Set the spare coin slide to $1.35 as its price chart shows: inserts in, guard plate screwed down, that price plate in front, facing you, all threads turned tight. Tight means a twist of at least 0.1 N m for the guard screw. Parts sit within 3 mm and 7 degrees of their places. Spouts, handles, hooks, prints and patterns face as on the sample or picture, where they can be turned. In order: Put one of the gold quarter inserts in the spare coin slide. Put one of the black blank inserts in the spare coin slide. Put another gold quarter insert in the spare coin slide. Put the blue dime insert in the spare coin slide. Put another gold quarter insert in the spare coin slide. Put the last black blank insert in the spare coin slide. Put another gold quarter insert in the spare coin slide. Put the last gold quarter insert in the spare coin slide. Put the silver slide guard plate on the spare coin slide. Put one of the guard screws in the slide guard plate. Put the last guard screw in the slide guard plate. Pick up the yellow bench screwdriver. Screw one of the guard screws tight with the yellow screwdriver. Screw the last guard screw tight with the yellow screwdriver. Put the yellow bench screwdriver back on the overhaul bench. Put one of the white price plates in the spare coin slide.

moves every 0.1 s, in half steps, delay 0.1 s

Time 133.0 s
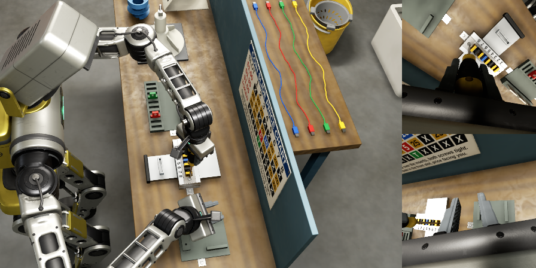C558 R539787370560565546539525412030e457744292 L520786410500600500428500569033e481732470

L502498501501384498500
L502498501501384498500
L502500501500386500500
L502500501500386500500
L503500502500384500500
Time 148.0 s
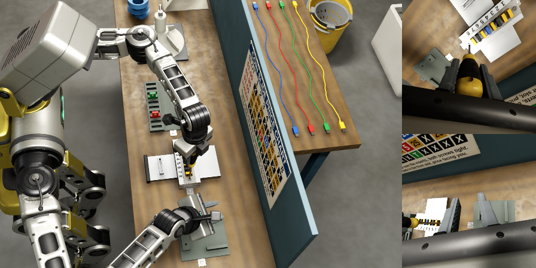C558 R539787370560565546539525412030e457744292 L520788411500600500566500575033e481735472

L500490500500448500500
L500494500500408500500
L501498498500390500500
L502498497500386500500e498486496
L502500497500384500500
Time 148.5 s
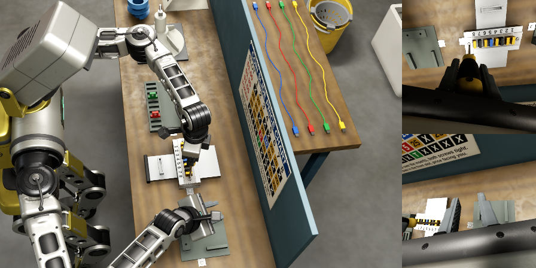C558 R539787370560565546539525412030e457744292 L520787411500600500505500600033e481733471

L501500498500384500500
L503500500500384500500
L503500500500384500500
L503500500500384500500
L502498501500384500500
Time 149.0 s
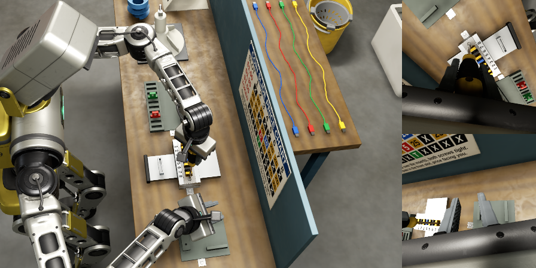C558 R539787370560565546539525412030e457744292 L520787410500600500415499553033e480731470

L502498501500384500500
L502500501501384498500
L503500502501384498500
L500500503500386500500
L500500503500384500500
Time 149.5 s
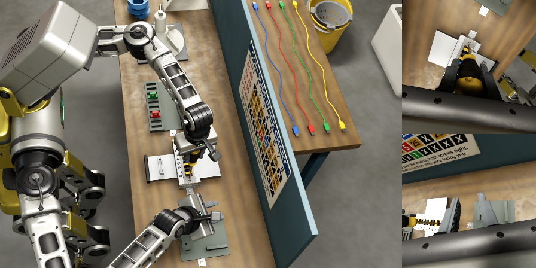C558 R539787370560565546539525412030e457744292 L521787411500600500413500451033e480729470

L500500503500384500500
L499500502500384500500e496480499
L498500503500384500500
L499498502501384498500
L499498502500384500500
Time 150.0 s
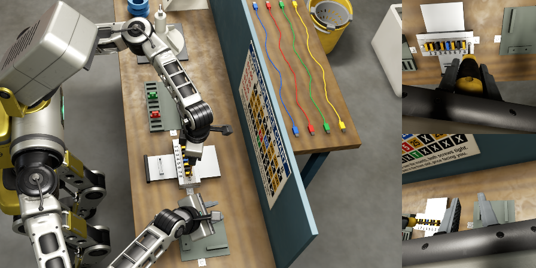C558 R539787371560565546539525412030e457744292 L521787411500600500500500400033e479726470

L497500500500386500500
L496502502500392500500
L497508500500432500500
L500512500500482500500
L503510500500542500500
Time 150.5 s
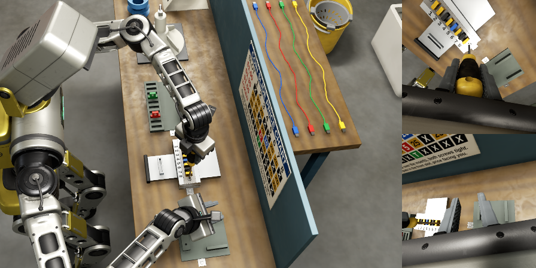C558 R539787370560565546539525412030e457744292 L520788412500600500574500432033e479723470

L503506500502590501500
L503506500502614501500
L503506500500618500500
L500506500500618500500
L500506500500618500500
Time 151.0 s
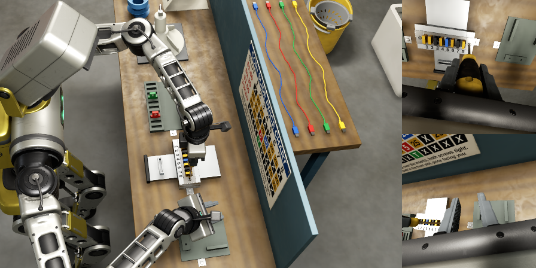C558 R539787370561565546539525412030e457744292 L521788411500600500498500400033e480726470

L501506498500620500500
L501506498502620501500
L500506497502620501500
L498506499500618500500
L498506499500618500500
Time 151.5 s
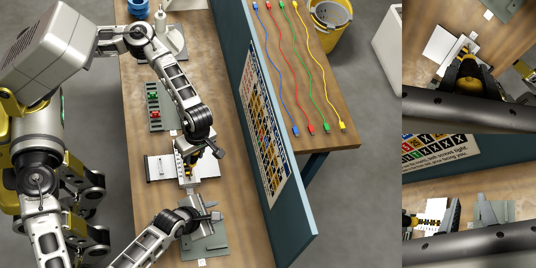C558 R539787370560565546539525412030e457744292 L521788410500600500411500454033e480729470

L498506499502618501500
L497506500502620501500
L497506500500620500500
L499506502500618500500
L499506502502618501500
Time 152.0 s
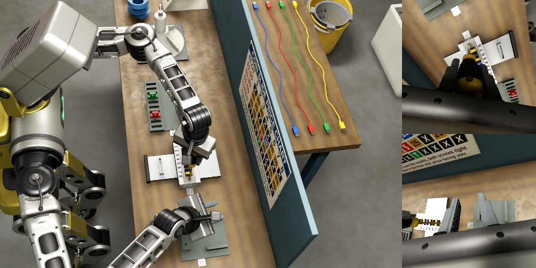C558 R539786371560565546540525412030e457744292 L520788410500600500417501556033e481732471

L499506502502618501500
L498506503500620500500
L498506503500620500500
L498506503502618501500
L500506503502618501500
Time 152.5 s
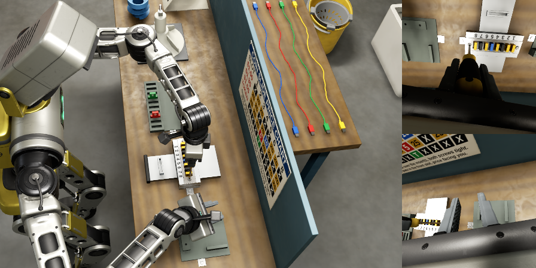C558 R539786371560565546540525412030e457744292 L520788411500600500509500600033e481734472

L499506504502612501500
L500506503500572500500
hold
hold
hold
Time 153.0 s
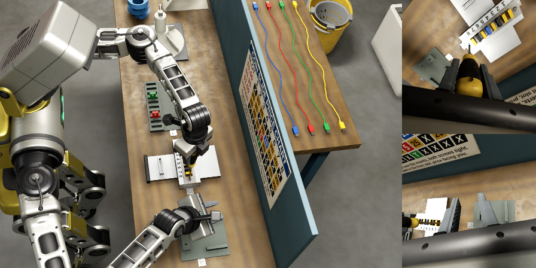C558 R539786371560565546539525412030e457744292 L520788411500600500566500575033e481735472

L500498500500498500500
L500492500500488500500
L500490500500452500500
L500494500500416500500
L501498498500398500500
L502498497500396500500
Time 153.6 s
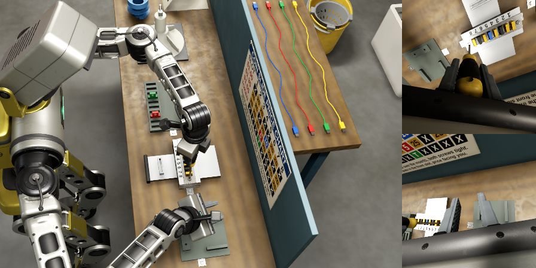C558 R539787370560565546539525412030e457744292 L519787411500600500538500593033e481734472

L501500498500394500500e499488494
L501500498500394500500
L503500500500394500500
L503500500500394500500
L503500500500396500500
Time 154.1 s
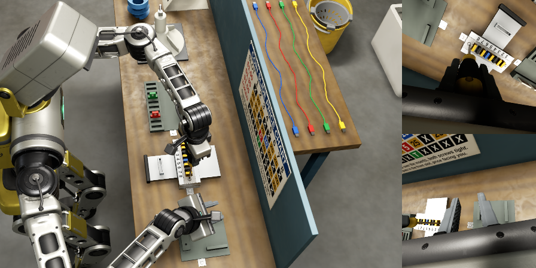C558 R539787371560565546539525412030e457744292 L520787410500600500445500584033e480731471

L501498498500396500500
L502498501500394500500
L502500501500394500500
L503500502500394500500
L502500501500394500500
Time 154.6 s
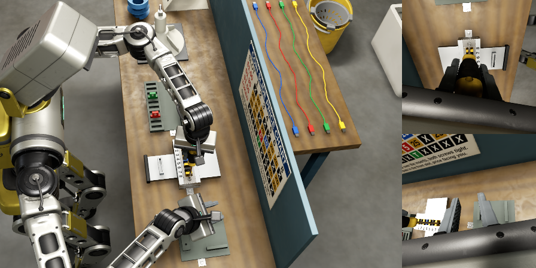C558 R539787370560565546539525412030e457744292 L521787410500600500400500502033e480730470

L500500503500394500500
L500500503501402498500
L500506503501438498500
L498514499500484500500
L498512499500542500500
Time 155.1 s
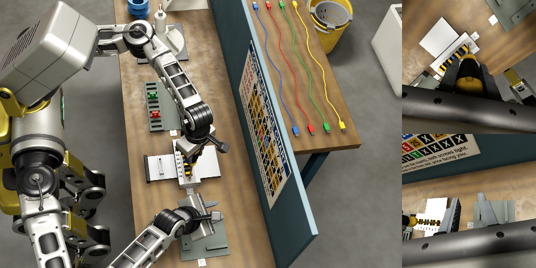C558 R539787371560565546539525412030e457744292 L521787411500600500432500427033e480728470

L500506500500590500500
L498506499502612501500
L498506499502616501500
L498506499502618501500
L497506500502618501500
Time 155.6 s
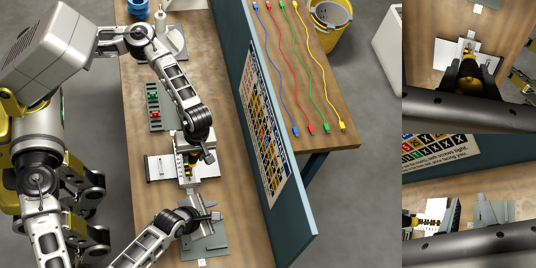C558 R539787370560565546539525412030e457744292 L521788410500600500401500490033e480731470

L497506500500618500500
L497506500500618500500
L499506502502618501500
L499506502502618501500
L498506503502618501500
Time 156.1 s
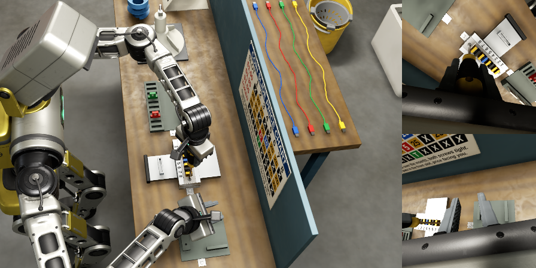C558 R539787371560565546539525412030e457744292 L520788410500600500443500582033e481733471

L498506503500618500500
L498506503500616500500
L498506503502610501500
L499506502502572501500
L499506502502530501500
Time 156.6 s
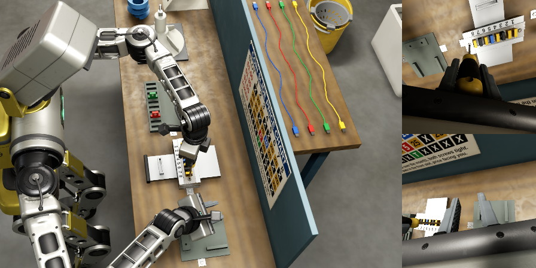C558 R539787371560565546540525412030e457744292 L520788411500600500541500591033e481734472

hold
hold
L499498502502498501500
L500490503500492500500
L500484503499484502500
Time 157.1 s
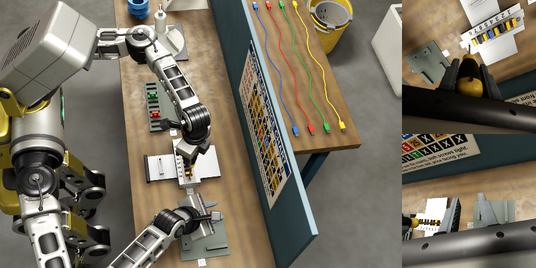C558 R539787370560565546539525412030e457744292 L520788411500600500550500586033e481734472

L502480504496474502500e499484504
L502482507493448502500
L506484512491422505500
L504486514488408509500
L506484515489404511500
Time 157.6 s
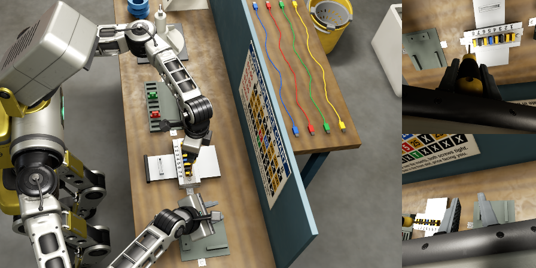C558 R539787370560565546539525412030e457744292 L520784412499600495514505599033e480732475

L506484515489404514500
L506486515489406517500
L505486517491406518500
L506488515490406520500
L506486515490406523500
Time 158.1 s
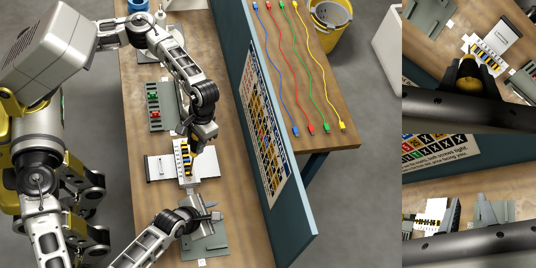C558 R539787370560565546539525412030e457744292 L522780417495598482432510573033e479731483

L504488514492408527500
L506488512493408528500e494492521
L506490512494408531500e493492522
L506490515494410533500e493494522
R498500503500498500500 L504492514496410535500
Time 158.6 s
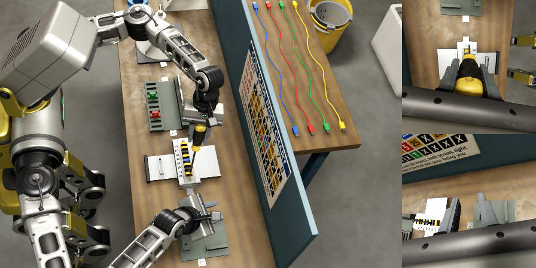C558 R539787370560565546539525412030e457744292 L523777420492595469401491496033e478730489

R491496518497490495500 L504492514496410538500
R482488536495480491500 L504492511495412539500
R473482550491472488500 L503494512495414542500
R469480555491470485500 L501494511495414545500
R467480558490468484500 L503494510497416546500
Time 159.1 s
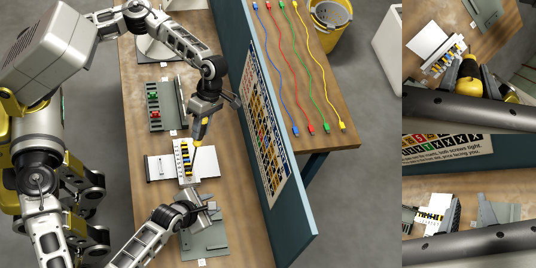C558 R536784377558564551552520417030e458744293 L524775424490590457443459429033e476730495

R469480559490468484500 L501494508497418549500
R469480559491468485500 L502496507498418552500
R467480558491466485500 L503496510499418553500
R467480558491466485500 L501494508499420556500
R467480558490468484500e532490518 L501494506501426554500e493490509
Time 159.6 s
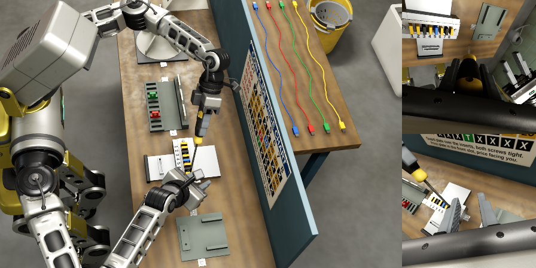C558 R527779393550561562576504435030e464744296 L525774426487583446528451418033e474730499

R469482559490468484500 L502494501501446541500
R475488561490470487500 L501490498500468526500
R489508565493478489500 L499488494499486512500
R506528566497486495500 L499488494
R516536554498492499500 L499492494500500500500
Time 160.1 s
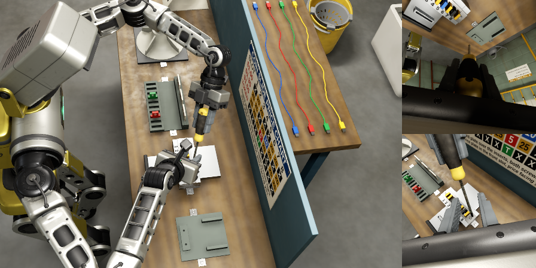C558 R520776409540561568590488458030e475743303 L525772426485579440573468440033e474728500

R517528536 L500496497
R511516519
hold
hold
hold
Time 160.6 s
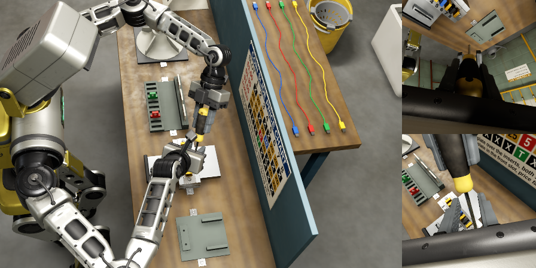C558 R523782418538561569591487461030e483746310 L525771426485579440573468440033e474728500

hold
R500500500500500500470
hold
hold
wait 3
L500500500500500500517
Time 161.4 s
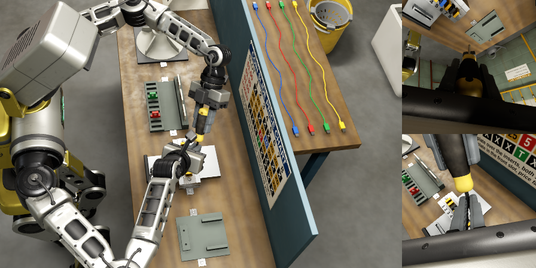C558 R523782418538561569591487462005e483746310 L525771426485579440573468440033e474728500

hold
hold
hold
L501486511
L505462529
L511438547
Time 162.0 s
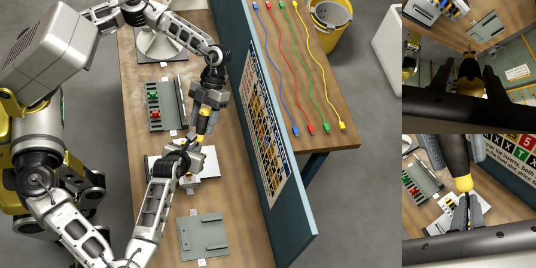C558 R523782418538561569591487461005e483746310 L525770426485579440573468440050e473727500

L514424560
R502502497502506501500 L510434561501508496472
R509504492505516507500 L502466552501520488500
R514506488507524511500 L496498540501528483500
R518508486510528513500 L491516531501530483500
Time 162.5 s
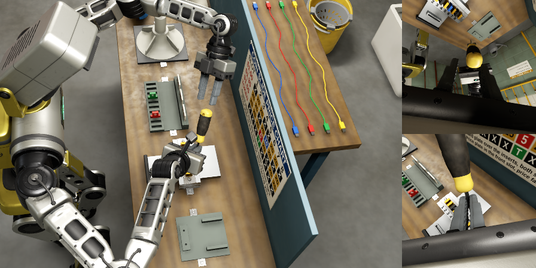C558 R524783417540561568589489456005e482747310 L527755440485579441568465435023e471722502

R518510486510530513500 L489524527502532481500
R518510484509532515500 L489526524502532481500
R517508485510532516500 L490526523502532481500
R517510485512532514500 L490528525502530481500
R518510484510532513500 L490526525500530480500
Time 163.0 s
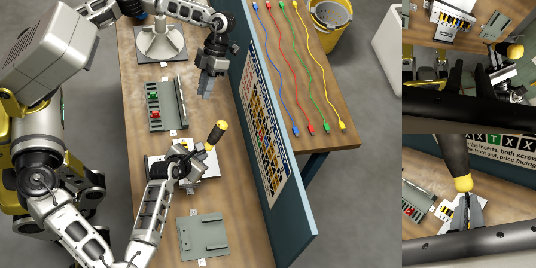C558 R529785413550561561574505433005e482750310 L525760448483583447539457419022e469725507

R518510484509532515500 L490526525499532482500
R518510484509532515500 L490526523502532481500
R518510484509532515500 L491526524502532481500
R517510485510532516500 L490526525502532481500e488504519
R517510485510532516500 L490526525502530481500
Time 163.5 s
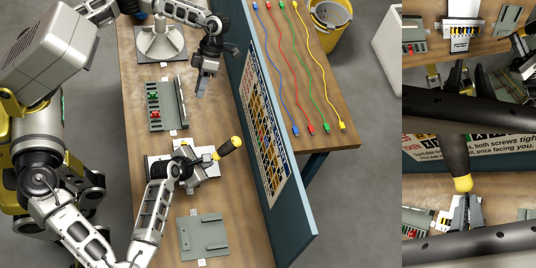C558 R534788409558564550550521416005e483753312 L522767454483587453506453412022e467728512

R515512484509532515500 L491526524502530481500
R516512482510532513500 L491526524501532483500
R516510482510532513500 L491524524499532482500
R515510484509532515500 L490526525500530480500
R514510486510532516500 L490526525502530481500
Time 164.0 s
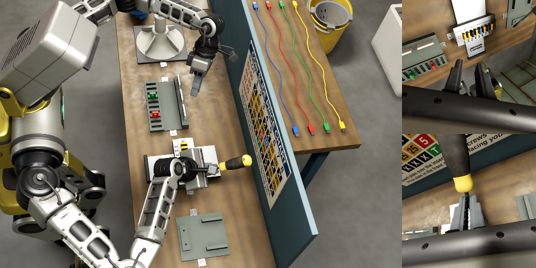C558 R538791404563568538519534408005e484756314 L520774461485590458472456415022e464730517

R515510484510532516500 L491526524502532481500
R516512482509532515500 L491526524502532481500
R515514484510532513500 L491524524502532481500
R515516484510532513500 L491524524502530481500
R519518482509532515500e509502512 L491526524499530482500
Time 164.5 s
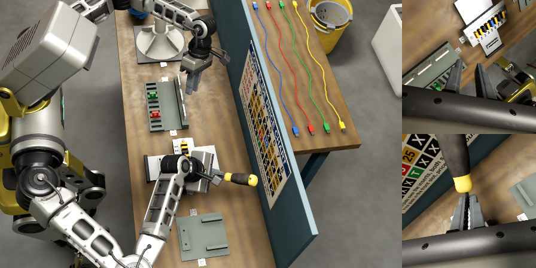C558 R542794400562574526486543411005e486758317 L517781468490593463442465427022e459734522

R522520482509532515500e509502512 L491526524499532482500
R523524480509532515500e507504511 L491524524502532481500
R522528479510532516500 L493524522502530481500
R525532479510532516500 L491526524502530481500
R527534478510532513500 L491526524502532481500
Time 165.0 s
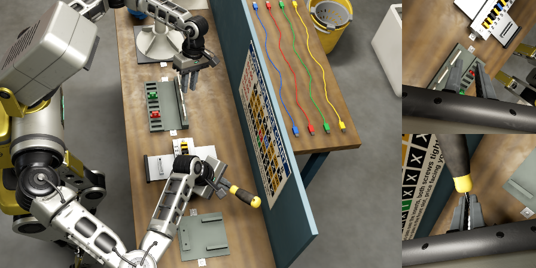C558 R548800395557581515454546424005e488759320 L515788474497594466418478447022e454737528

R529536479510532513500 L491524524502532481500
R530538478509532515500 L494532521500530480500
R530540478509530515500 L495546516501530483500
R530540478510530513500 L495564509501526486500e489524507
R531540476510532513500 L497578498500518490500e496526502
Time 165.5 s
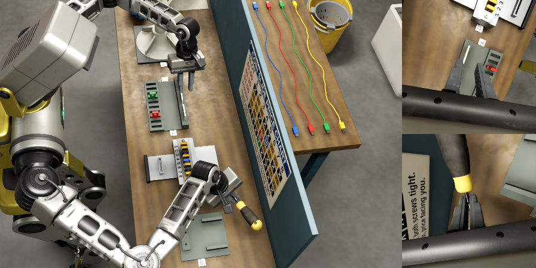C558 R556811389548587506428544446005e490763325 L513797479504594467404494473022e448742532

R530540478509532515500 L499584489501510493500e502528497
R530538478509532515500 L502582484
R529540479510530513500 L504572482
R526544483509526512500 L504558485500500500500
R524542489505520509500 L502538491
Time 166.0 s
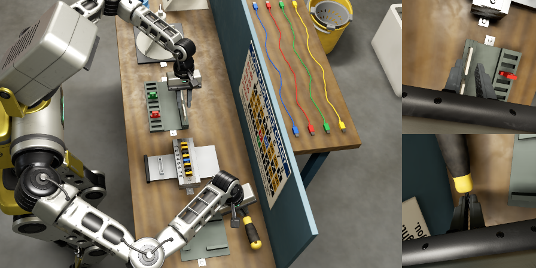C558 R564822383537593502411536473005e492767331 L513817477506594467402500482022e450750531

R519536495 L500518497
R511532499
R508528499
R508520499 L500498500
R504510501
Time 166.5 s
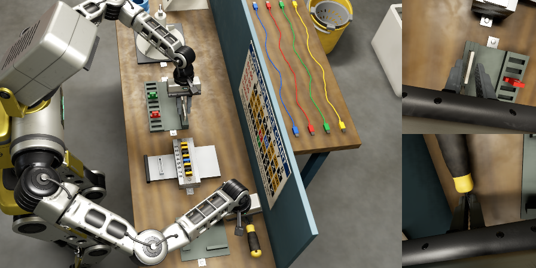C558 R568831382533594501407533482005e493770337 L513823476506594467402500482022e451752530

hold
hold
hold
R500500500500500500510 L500500500500500500478
R500500500500500500509
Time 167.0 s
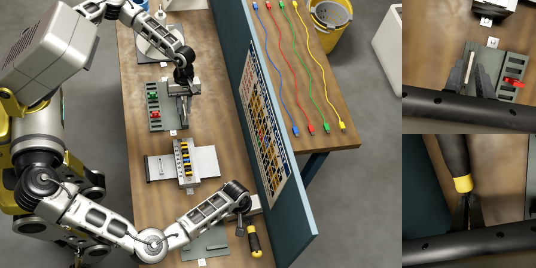C558 R569833382534594501407533482005e493770338 L514822476506594467402500482022e451752530

hold
hold
hold
hold
R493486499 L500484500
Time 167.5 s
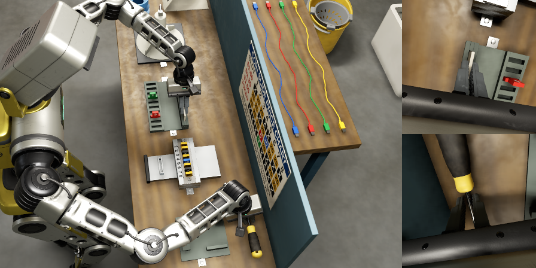C558 R569833382534594501408533482014e493770338 L514822476506594467402500482004e451752530

R486460499 L500454497
R475434496500500500540 L492438478500500503500
R463422492500500500540 L480448448502500507500
R454422484500500500540 L469468422503500510500
R444430474500500500524 L465488409503500510500
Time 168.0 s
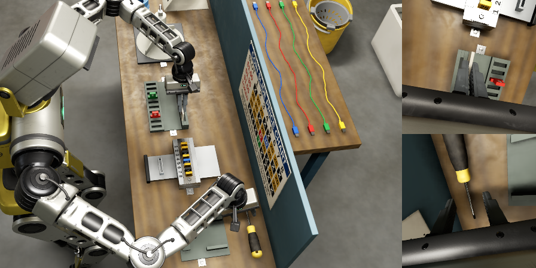C558 R562819381534594501408534482055e492766331 L511811468503595468402497482004e452748529

R436438468 L462500403504500511500
R433444465 L462502403504498511500e547492456
R442454467 L463502405503498510500
R456468475 L463504405503500510500
R476480486 L468512411503500510500
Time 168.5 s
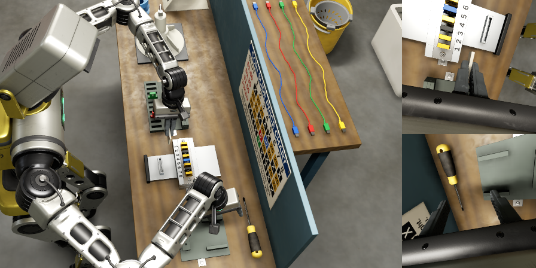C558 R547804372534594501408534482071e485761316 L501811443494596471403489481004e463746519

R489494494 L476526420503500510500
L488534437503500510500
R500500500 L496536456501500508500
L500528474
hold
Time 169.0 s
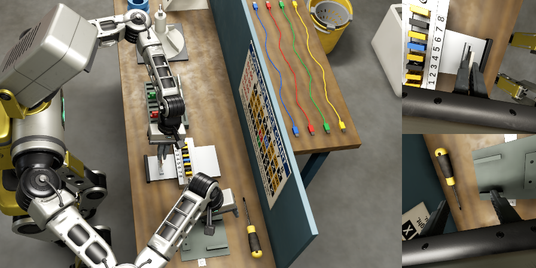C558 R544802371534594501408534482071e483759313 L496818426486595474404481481004e473751504

L501502498500498500500
hold
hold
L503504500
L503510500
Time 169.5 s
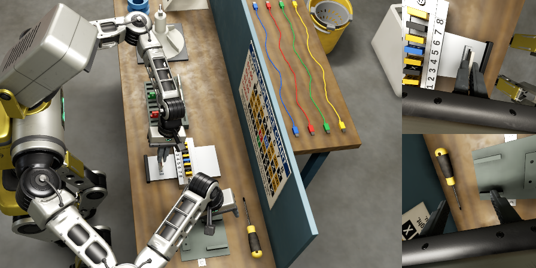C558 R544802371534594501408534482071e483759313 L497819425486595473404481480004e473752503

L505510497
L507506495500500497500
L502508497500502484500
L497508500495502471500
L495510503491500470500
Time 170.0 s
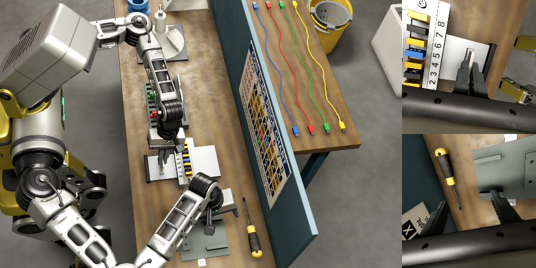C558 R544802371534594501408534482071e483759313 L497821425493596473403487481004e473752503

L496510505489500479500
L498512503493500489500
L499510502
L500508500
hold
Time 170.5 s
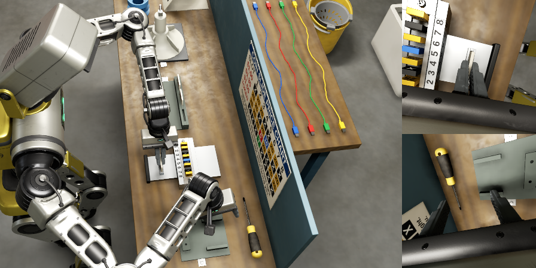C558 R544802371534594501408534482071e483759313 L496824425506594467402500481004e470754509

hold
L500502500500500500518
hold
hold
hold
L499484502
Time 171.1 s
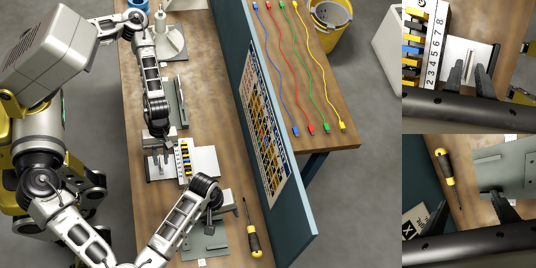C558 R544802371534594501408534482071e483759313 L496824425506594467402500481022e470754509

L498456503
L496430512501500498540
L490416523500500500540
L486414534500500500540
L483416540502502501513
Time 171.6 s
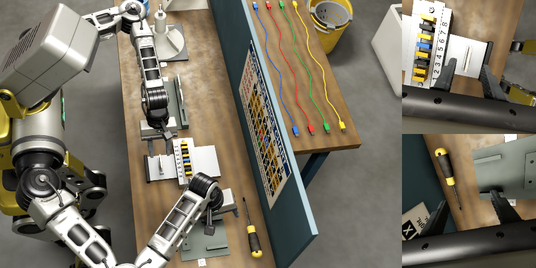C558 R544802371534594501408534482071e483759313 L495811428506594467402500481058e468747513

L486428534e473456535
L489446524
L493468515
L497488508
hold
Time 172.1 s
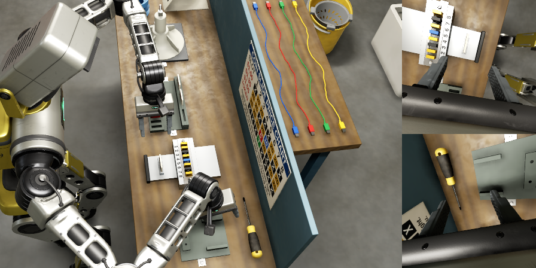C558 R544802371534594501408534482071e483759313 L492795436506594468402500482071e462738520

hold
hold
hold
hold
hold
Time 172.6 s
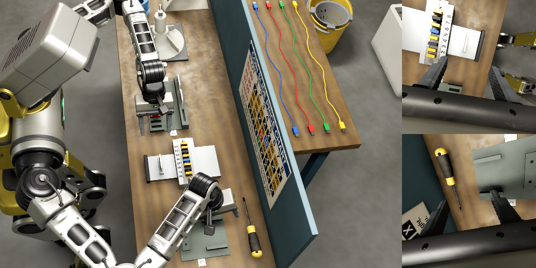C558 R544802371534594501408534482071e483759313 L492794436506594468402500482071e462738520

hold
hold
hold
hold
hold
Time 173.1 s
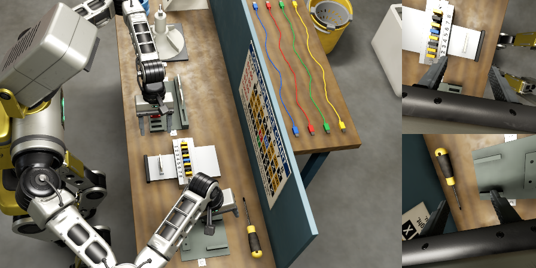C558 R544802371534594501408534482071e483759313 L492794436506594468402500482071e462738520

done
